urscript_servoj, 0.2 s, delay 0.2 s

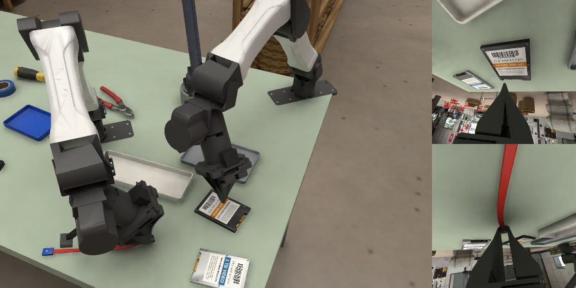R joints 0 24 100 59 54 -92, 418 -234 823, -3 59 -80, -100 -4 1, 13. L joints 54 40 68 55 120 64, 392 -66 850, 55 10 -83, -24 97 -4, 0. Camera 864 -235 1488, -68 23 -69, 32 95 0
servoj([0.0014, 0.4206, 1.7369, 1.0219, 0.9352, -1.6129]) # right
rq_move(212) # right
servoj([0.9381, 0.6988, 1.1924, 0.9634, 2.0960, 1.1176]) # left
rq_move(255) # left

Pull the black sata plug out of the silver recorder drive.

servoj([0.0004, 0.4400, 1.7067, 1.0637, 0.9370, -1.6638]) # right
rq_move(246) # right
servoj([0.9505, 0.7147, 1.1719, 0.9967, 2.1171, 1.1393]) # left
